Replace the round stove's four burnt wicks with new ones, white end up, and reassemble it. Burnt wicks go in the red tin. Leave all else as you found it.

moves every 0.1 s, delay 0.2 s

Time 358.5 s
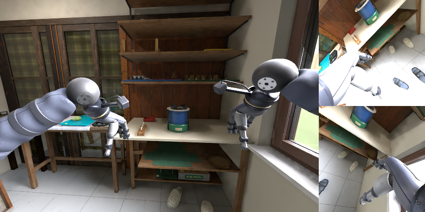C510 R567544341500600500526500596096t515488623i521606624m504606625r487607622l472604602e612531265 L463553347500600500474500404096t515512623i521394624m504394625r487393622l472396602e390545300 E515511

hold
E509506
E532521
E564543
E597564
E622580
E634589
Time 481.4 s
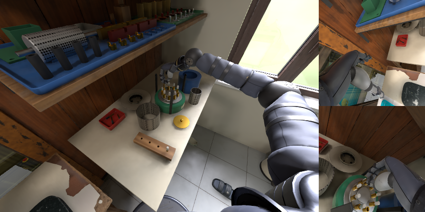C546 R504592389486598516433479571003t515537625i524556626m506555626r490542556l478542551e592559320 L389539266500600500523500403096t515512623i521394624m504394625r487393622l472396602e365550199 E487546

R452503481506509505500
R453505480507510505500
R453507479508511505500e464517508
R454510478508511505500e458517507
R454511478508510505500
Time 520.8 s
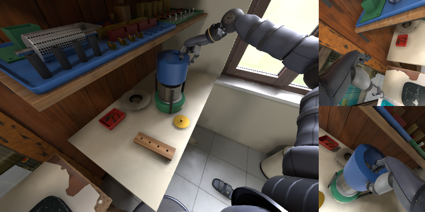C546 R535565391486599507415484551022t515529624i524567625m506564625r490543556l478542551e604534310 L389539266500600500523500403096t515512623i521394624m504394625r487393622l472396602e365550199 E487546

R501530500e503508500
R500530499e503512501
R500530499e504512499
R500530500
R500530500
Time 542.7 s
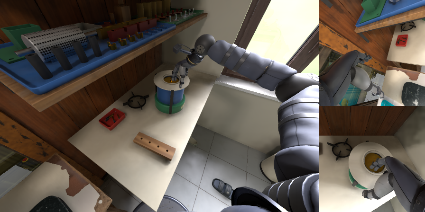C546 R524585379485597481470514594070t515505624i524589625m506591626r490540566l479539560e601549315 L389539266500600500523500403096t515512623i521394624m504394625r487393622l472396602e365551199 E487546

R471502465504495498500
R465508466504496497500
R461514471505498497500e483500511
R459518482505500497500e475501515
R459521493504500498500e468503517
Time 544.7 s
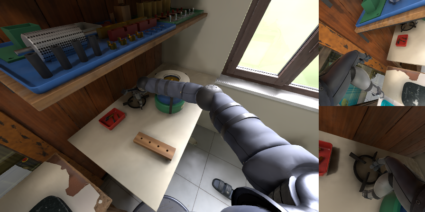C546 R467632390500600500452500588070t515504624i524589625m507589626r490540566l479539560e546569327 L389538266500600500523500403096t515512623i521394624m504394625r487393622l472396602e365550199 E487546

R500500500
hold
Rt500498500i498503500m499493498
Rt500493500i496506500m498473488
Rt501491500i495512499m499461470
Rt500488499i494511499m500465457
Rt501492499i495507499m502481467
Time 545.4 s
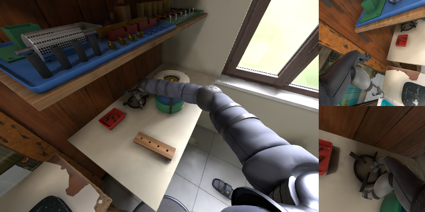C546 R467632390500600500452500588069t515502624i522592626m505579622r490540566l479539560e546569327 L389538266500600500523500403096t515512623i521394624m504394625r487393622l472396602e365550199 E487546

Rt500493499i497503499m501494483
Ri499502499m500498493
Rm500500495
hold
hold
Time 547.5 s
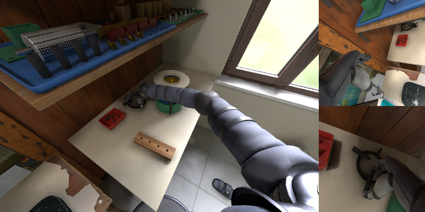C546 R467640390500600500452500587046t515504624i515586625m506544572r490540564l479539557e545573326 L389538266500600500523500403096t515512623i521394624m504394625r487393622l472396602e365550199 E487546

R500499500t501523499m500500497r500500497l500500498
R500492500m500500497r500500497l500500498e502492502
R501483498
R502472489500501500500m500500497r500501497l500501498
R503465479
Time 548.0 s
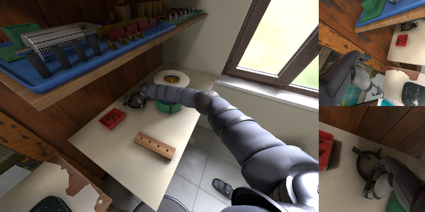C546 R467639390500600500452500587045t515504624i515585625m506544567r491540560l479540554e546572326 L389538266500600500523500403096t515512623i521394624m504394625r487393622l472396602e365550199 E487546

R505461470501502500500
R507461464m500501498r499501499l500501499
R508463460500501500500e524480502
R510465459500502500500e521480501
R512466458500502500500r500502499e520480500
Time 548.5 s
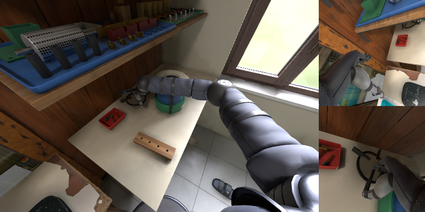C546 R469621377500600501454500589046t515504624i515585625m506544564r490541557l479541552e557563328 L389538266500600500523500403096t515512623i521394624m504394625r487393622l472396602e365550199 E487546

R513466458e519481499
R516466460499502500500e518482498
R519466462e518484497
R524466465500502500500e523481495
R529466469500503500500
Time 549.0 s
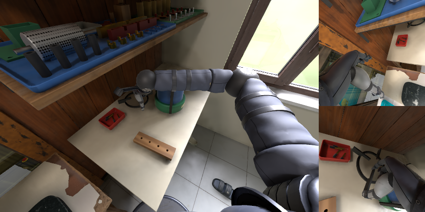C546 R476602355500600500457500590046t515504624i515585625m506545563r490543556l478542551e569552328 L389538266500600500523500403096t515512623i521394624m504394625r487393622l472396602e365550199 E487546

R534467476500503500500
R538467485500503500500
R542471497499504500500
R544475508499504500500
R542481519500504499500
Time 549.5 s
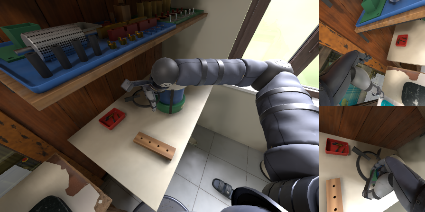C546 R493584340500600501461499592046t515504624i515585625m506545563r490543556l478542551e584544323 L389538266500600500523500403096t515512623i521394624m504394625r487393622l472396602e365550199 E487546

R538487529500504499500e530499483
R532494538500503500500e522500486
R527499545501503500500
R521504549501503500500
R515508550501503500500
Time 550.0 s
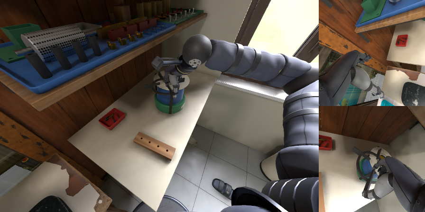C546 R515576352500600500468500595046t515504624i515585625m506545563r490543556l478542551e601543314 L389538266500600500523500403096t515512623i521394624m504394625r487393622l472396602e365550199 E487546

R510512549501503500500
R506513545501502500500
R503512533501502500500e491503506
R501509520501502500500
R499504508
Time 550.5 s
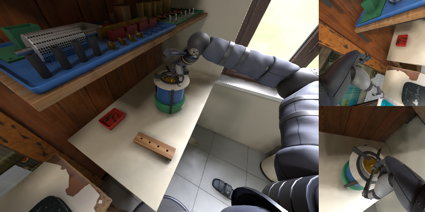C546 R523581379500600499473501596046t515504624i515585625m506545563r490543556l478542551e599547316 L389538266500600500524500403096t515512623i521394624m504394625r487393622l472396602e365550199 E487546

hold
hold
hold
hold
R500499500
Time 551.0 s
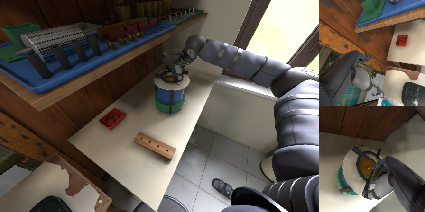C546 R523584384500600499475501597046t515504624i515585625m506545563r490543556l478542551e597547317 L389538266500600500523500403096t515512623i521394624m504394625r487393622l472396602e365550199 E487546

R500501500502500500500
R499505500503500499500
R499508500503500499500
R499507500
R500506500t500511500i501489500
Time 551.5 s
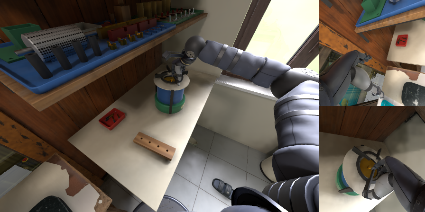C546 R523586385501600502475498597046t515504624i515585625m506545563r490543556l478542551e597548317 L389538266500600500523500403096t515512623i521394624m504394625r487393622l472396602e365550199 E487546

R500504500500500500500t500501500i500499500
Rt500498500i500501500
Rt500497500i500502500
Rt500496500i500503500
Rt500493500i500510500m500499503r500499502l500499501
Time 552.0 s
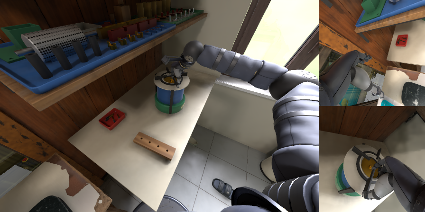C546 R523588385501600503475498597051t515501624i515589625m506545563r490543556l478542551e597549317 L389538266500600500523500403096t515512623i521394624m504394625r487393622l472396602e365550199 E487546

Rt500495500m500500506r500497503l500499504
Rt500498500m500500506r500499505l500499503
R500498500i500501500m500500506r500499503l501499505
R500492500m500499505r500500502l500500503
R500485499m500499504r500499505l500500503
R500484499
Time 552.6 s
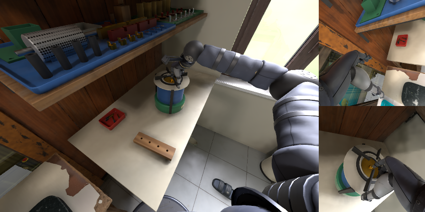C546 R523587385501600503475498597059t515496624i515597625m506544572r490541561l478540557e597549317 L389538266500600500523500403096t515512623i521394624m504394625r487393622l472396602e365550199 E487546

R501486496t500495500i500505500
R503489488t501491498i501508498r500500502l501500501
R506490480t501493499
R508488471m500500501l500499501
R510485464l500499501e519493486
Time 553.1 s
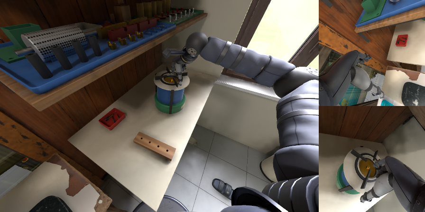C546 R524580380501600503475498597070t515489623i515604624m506543574r490540566l479540559e600546316 L389539266500600500523500403096t515512623i521394624m504394625r487393622l472396602e365550199 E487546

R510484461e519492485
R509485463e516492486
R507488471
R505492480
R503496490
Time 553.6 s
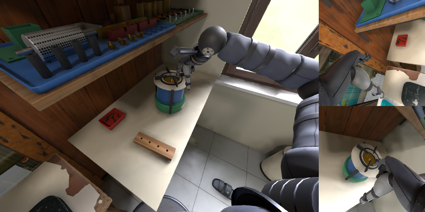C546 R529572362501600503475497597071t515488623i516605623m506543574r490540566l478539560e608543309 L389538266500600500523500403096t515512623i521394624m504394625r487393622l472396602e365550199 E487546

hold
hold
hold
hold
hold
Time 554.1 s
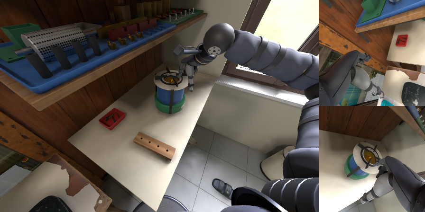C546 R530570358501600503475498597071t515488623i516605623m506543574r490540566l478539560e610542307 L389538266500600500523500403096t515512623i521394624m504394625r487393622l472396602e365550199 E487546

hold
hold
hold
hold
hold
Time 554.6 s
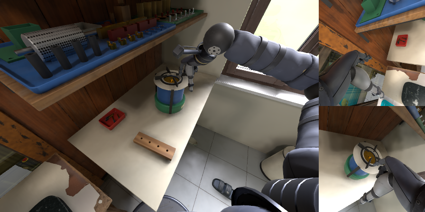C546 R530570358501600503475498597071t515488623i516605623m506543574r490540566l478539560e610542307 L389538266500600500523500403096t515512623i521394624m504394625r487393622l472396602e365550199 E487546

done
